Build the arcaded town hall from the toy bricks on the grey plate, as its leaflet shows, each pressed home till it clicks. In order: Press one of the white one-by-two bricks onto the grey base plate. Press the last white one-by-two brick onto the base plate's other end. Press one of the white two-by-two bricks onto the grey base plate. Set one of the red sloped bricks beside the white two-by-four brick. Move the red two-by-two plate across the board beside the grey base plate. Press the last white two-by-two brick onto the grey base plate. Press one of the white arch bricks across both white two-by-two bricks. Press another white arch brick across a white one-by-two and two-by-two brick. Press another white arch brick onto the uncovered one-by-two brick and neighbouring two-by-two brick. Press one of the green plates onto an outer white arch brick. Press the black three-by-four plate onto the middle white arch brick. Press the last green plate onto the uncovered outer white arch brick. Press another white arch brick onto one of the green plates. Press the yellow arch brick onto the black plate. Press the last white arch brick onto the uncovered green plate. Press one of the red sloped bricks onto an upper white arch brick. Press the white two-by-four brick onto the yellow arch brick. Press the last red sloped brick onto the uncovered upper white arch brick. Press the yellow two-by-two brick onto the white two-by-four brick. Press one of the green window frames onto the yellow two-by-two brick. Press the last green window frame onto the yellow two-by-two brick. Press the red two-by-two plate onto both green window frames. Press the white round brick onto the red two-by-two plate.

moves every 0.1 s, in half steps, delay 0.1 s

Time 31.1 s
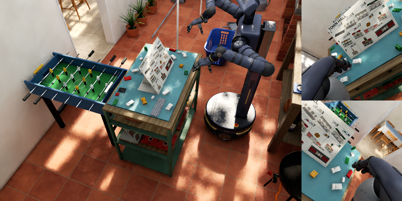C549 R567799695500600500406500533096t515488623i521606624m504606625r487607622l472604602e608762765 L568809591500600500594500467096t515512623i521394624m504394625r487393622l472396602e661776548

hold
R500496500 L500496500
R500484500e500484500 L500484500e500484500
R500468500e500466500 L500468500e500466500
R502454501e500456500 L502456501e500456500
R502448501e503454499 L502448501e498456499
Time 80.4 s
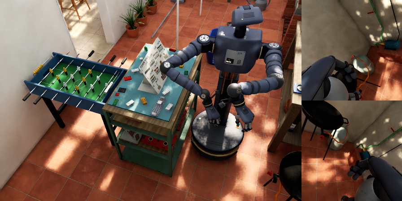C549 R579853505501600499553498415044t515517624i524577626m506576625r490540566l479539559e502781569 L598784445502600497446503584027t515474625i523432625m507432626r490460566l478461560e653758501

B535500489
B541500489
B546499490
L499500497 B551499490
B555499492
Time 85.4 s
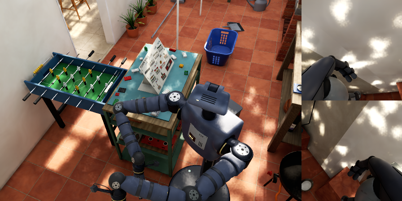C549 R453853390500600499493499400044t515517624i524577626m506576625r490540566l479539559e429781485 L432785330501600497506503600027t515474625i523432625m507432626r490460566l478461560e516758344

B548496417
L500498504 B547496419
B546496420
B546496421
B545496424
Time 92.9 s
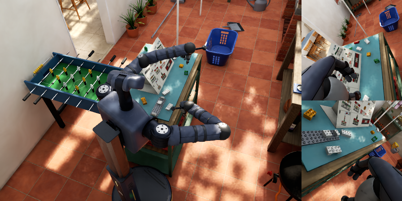C549 R529853528500600501491499600044t515517624i524577626m506576625r490540566l479539559e569781438 L540785590499600503510503401027t515474625i523432625m507432626r490460566l478461560e463758565

R499498502 L497498501 B500502482
B500502487
R498500504 L498500504 B500502492
hold
hold
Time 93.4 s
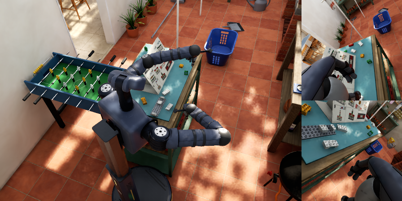C549 R533853523500600501497499600044t515517624i524577626m506576625r490540566l479539559e568781429 L547785584499600503505503400027t515474625i523432625m507432626r490460566l478461560e470758563

hold
L498500499
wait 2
L482498509500504500500t500501500i500499500m500499500e482496520 B500500500
L462498520500508500500t500510500i500491500m500491500e453498542
L435498533500514500500t500518500i500482500m500483500
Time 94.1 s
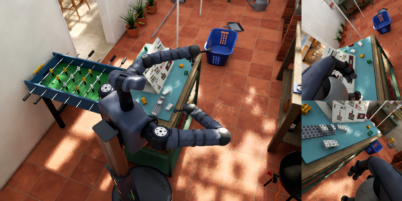C549 R533853523500600501497499600044t515517624i524577626m506576625r490540566l479539559e568781430 L546785585499600503504503400027t515474625i523432625m507432626r490460566l478461560e469758565

L415498544498520499500t500522500i500478500m500478500
L397500553497524501500
L386504559497528501500
L383508559497528501500e358518556
L384510558499528502500
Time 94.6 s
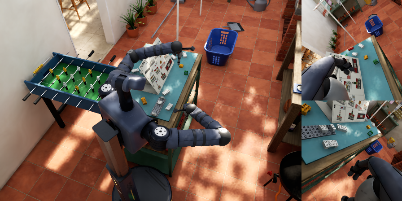C549 R533853523500600501497499600044t515517624i524577626m506576625r490540566l479539559e568781429 L522785598500600503484503401074t515497625i523409625m507408626r490460566l478461560e442762584

L384512558499528502500
L384516558498528499500
L385520560498528499500
L385524560499528502500e361514485
L386530559499528502500e371508474
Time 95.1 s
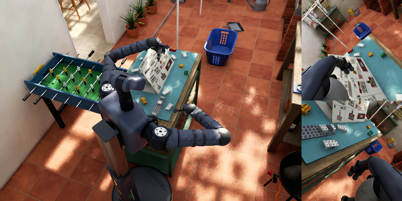C549 R533853523500600501497499600044t515517624i524577626m506576625r490540566l479539559e568781429 L490789614500600502458502409075t515498625i523408625m507408626r490460566l478461560e403768590

L387536557499528502500e379506465
L389540556498528499500
L392544555498526499500
L395552554500526500500
L397560553500528500500
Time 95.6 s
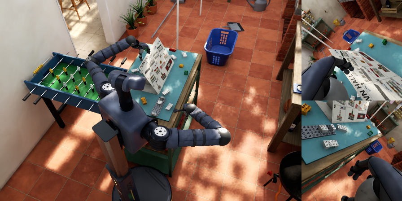C549 R533853523500600501497499600044t515517624i524577626m506576625r490540566l479539559e568781429 L459799630500600501436501423075t515498625i523408625m507408626r490460566l478461560e371770580

L401570550500528500500
L406578548500528500500
L414586545499530502500
L421594540499530502500
L433604534500528500500
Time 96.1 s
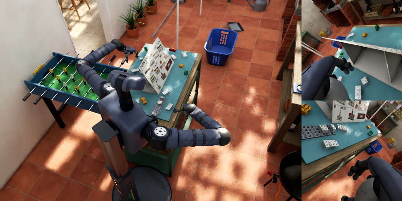C549 R533853523500600501497499600044t515517624i524577626m506576625r490540566l479539559e568781429 L433819644500600500418500443075t515498625i523408625m507408626r490460566l478461560e359769572

L444612529500528500500
L456618523502530501500
L467620518502528501500
L480612510500526500500
L489600504500522500500e557550525
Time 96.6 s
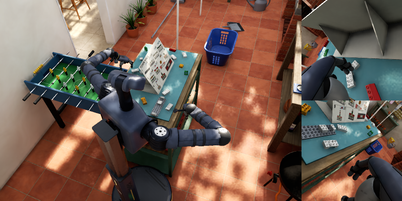C549 R533853523500600501497499600044t515517624i524577626m506576625r490540566l479539559e568781429 L418851652500600500406500467075t515498625i523408625m507408626r490460566l478461560e367777577

L495576502502514501500
L499550502502508501500
L499526497
hold
hold
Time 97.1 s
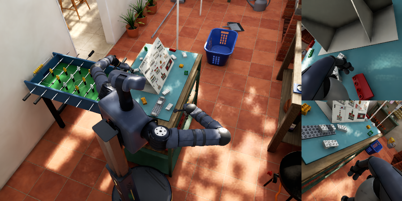C549 R533853523500600501497499600044t515517624i524577626m506576625r490540566l479539559e568781429 L417869652500600499402500478075t515498625i523408625m507408626r490460566l478461560e378787581

hold
hold
hold
L503516499
L504532495500498500500
L504530497
